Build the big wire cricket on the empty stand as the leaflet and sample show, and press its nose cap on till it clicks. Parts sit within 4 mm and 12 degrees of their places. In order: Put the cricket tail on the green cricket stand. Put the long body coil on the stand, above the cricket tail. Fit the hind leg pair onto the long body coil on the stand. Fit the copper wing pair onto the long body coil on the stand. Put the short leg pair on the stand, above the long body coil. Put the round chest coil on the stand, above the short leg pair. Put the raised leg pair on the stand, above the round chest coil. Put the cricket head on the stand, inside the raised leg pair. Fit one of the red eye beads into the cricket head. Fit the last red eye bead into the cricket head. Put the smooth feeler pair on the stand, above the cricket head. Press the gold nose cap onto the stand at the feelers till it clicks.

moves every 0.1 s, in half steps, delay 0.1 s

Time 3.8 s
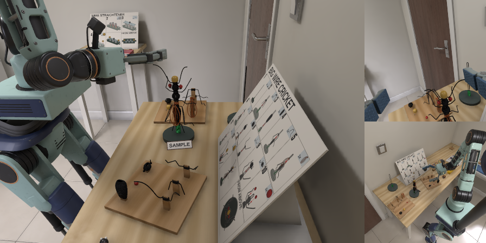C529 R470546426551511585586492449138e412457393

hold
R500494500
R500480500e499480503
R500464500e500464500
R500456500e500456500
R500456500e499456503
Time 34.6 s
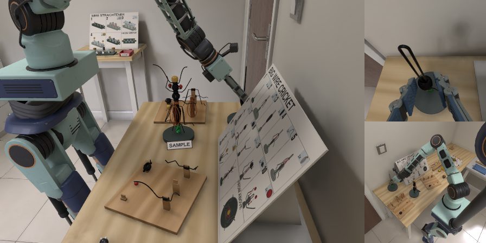C529 R548596461563577512518500402037e466480404

R484478497
R478468496
R472462496
R463462503499504503500
R454466514500508506500
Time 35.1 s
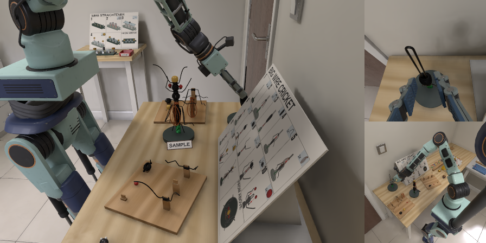C529 R542588460563577511518500402037e460470405

R441478533499512509500
R428486545499514511497
R422490553499516511500e500472546
R420490552500518513500e502474547
R420490552498518513500e501474552
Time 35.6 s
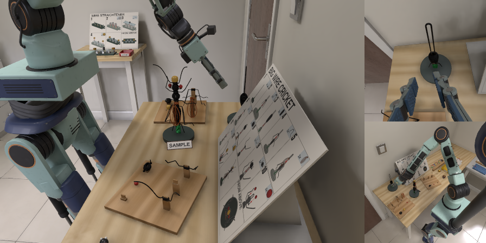C529 R524583471558582504506500400034e458461415

R422490553500518513500e501478552
R424492553500516513500e500482548
R431494547500514513500e503488543
R447506538501512510500
R467522527502508506500
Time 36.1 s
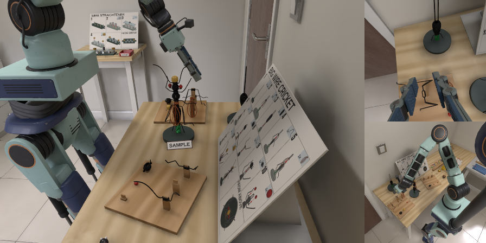C529 R505581484549587495491500400034e459457427

R486528515
R499522504
R502512499
hold
hold
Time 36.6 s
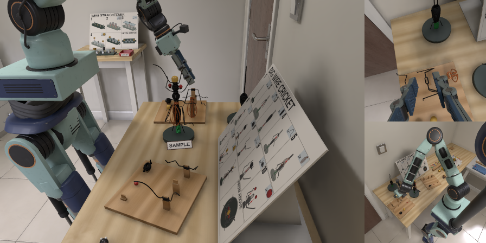C529 R502586486547588495488500401034e463461429

hold
R504510499
R506520498
R508528498
R508530498
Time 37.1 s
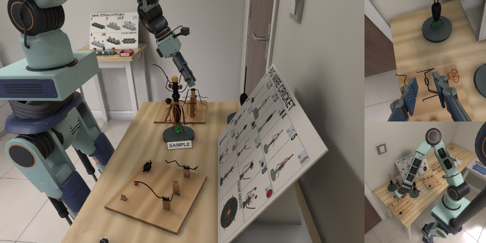C529 R503589486547588495488500401034e465464430

R508524500
R504518499
R502508499
hold
R500500500
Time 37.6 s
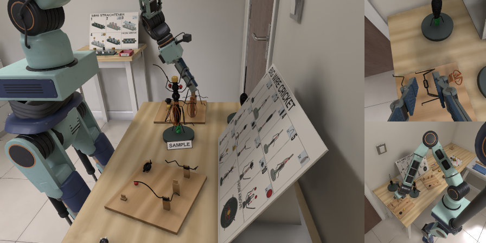C529 R504593486547588495488500401034e468467430

R500500500499500503466
hold
R500500500500500500500
R500500500
hold
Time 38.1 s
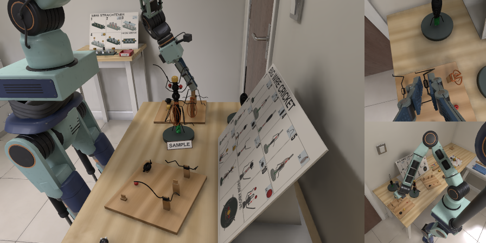C529 R504593486546588495489500401008e468467430

hold
hold
R500496500
R500490500
R500484500
R500482500
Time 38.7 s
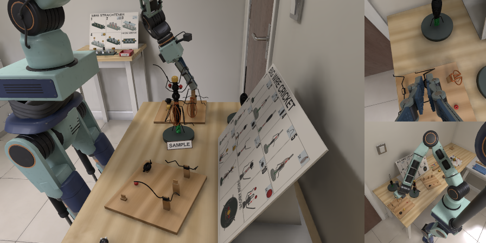C529 R504592486546588495488500401008e466465430

R500484500
R500488500e496496493
Re498500494
hold
hold
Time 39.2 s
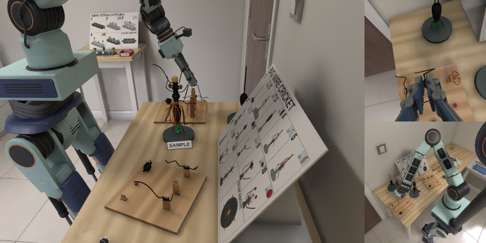C529 R504589486546589494488500401008e465464429

hold
R502486499500504500500
R506472498500508500500
R511462495500520500500
R519460492500530500500
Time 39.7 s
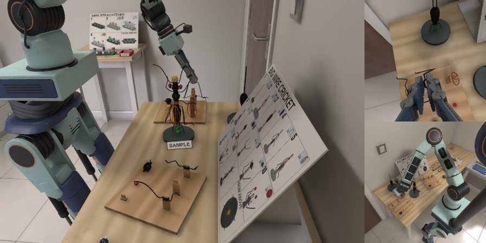C529 R505584485546588491481500402008e462460430

R521460493500534500500
R521464493500536500500
R520466492499536498500
R520470492500536500500e504502513
R522472491500536500500e508506512
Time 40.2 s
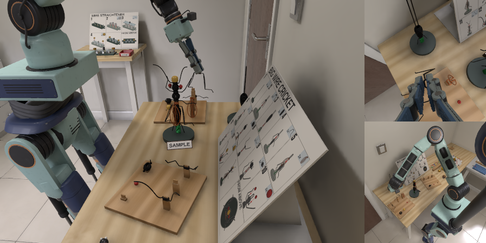C529 R511574483540589477450500413008e461458434

R522474491500536500500e509508514
R522476491497536499500e510508518
R522478491497536499500
R524480490500534500500
R526480488500534500500
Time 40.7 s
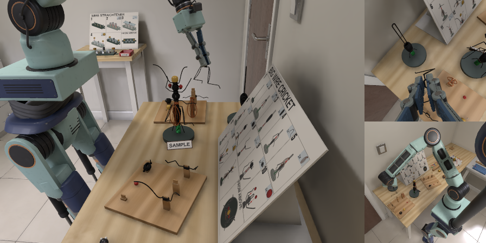C529 R517568480530588465424500435008e464460438

R526480488500536500500
R526480490499536498500
R526480490499534498500
R526480490500534500500
R526480490500536500500
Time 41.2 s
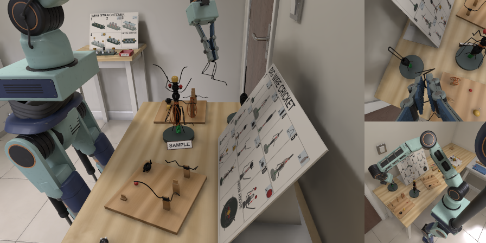C529 R524562477517589457407500463008e467464442

R528482489499536498500
R529484487499536498500
R533490485499534498500
R536498482500534500500
R538506482498534501500
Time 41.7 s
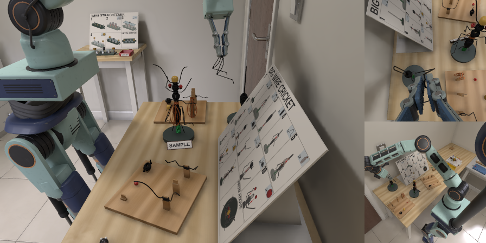C529 R533559474502589454400500496008e472471447

R540508479497532499500
R540510479499530498500
R532508482499518498500
R521506485
R510502493
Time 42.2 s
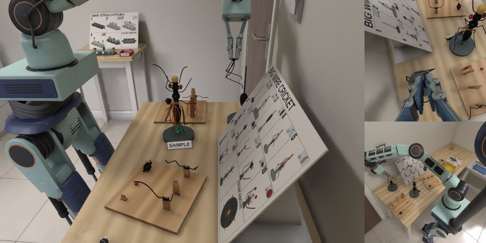C529 R542561469492588454401500517008e477481451

hold
hold
hold
R510500493
R521500485502502499500
R528502477
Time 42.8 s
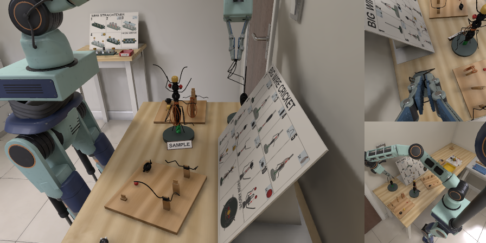C529 R544561467492588454401500517008e478483451

R530502474
R525502480
R519502486
R510502493
R503504497
